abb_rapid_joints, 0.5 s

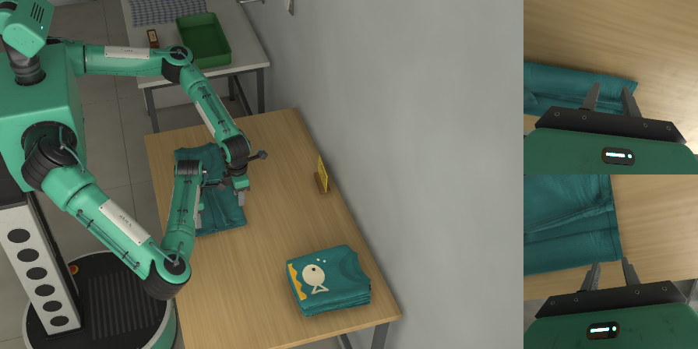R joints 49 46 -76 123 58 -91 74, 420 -177 56, 0 0 -100, -1 -100 0, 41. L joints 81 -3 -105 71 85 -74 -101, 570 -134 70, 1 1 -100, 4 -100 -1, 41. Torso joints 675. Base. Camera 319 -1431 1438, 18 70 -69, 96 -27 -3
T_ROB_R: MoveAbsJ [49.4,46.2,-76.0,123.3,58.1,-91.1,73.8], vmax, fine, tool0;
T_ROB_R: g_MoveTo 40.6;
T_ROB_L: MoveAbsJ [80.7,-3.4,-104.7,71.1,85.0,-73.8,-101.0], vmax, fine, tool0;
T_ROB_L: g_MoveTo 40.8;
Set_torso [675.1];
Set_base [0.0,0.0,0.0];

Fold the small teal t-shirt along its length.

T_ROB_R: MoveAbsJ [47.8,45.8,-77.0,121.6,55.9,-89.2,73.0], vmax, fine, tool0;
T_ROB_L: MoveAbsJ [77.5,-9.0,-106.3,63.4,84.6,-71.8,-104.9], vmax, fine, tool0;
Set_torso [676.3];
Set_base [0.0,-0.1,0.0];
